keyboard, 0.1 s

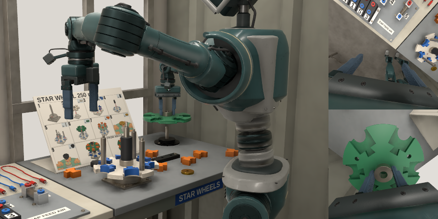R 19 383 2006, 0 100 0, -98 0 -21, 47. L -212 216 1141, 0 100 -1, 36 0 93, 110. Base. Camera 527, 0 18 98, 100 -1 0

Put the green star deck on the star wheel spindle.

R> a2 r14 s8 x12
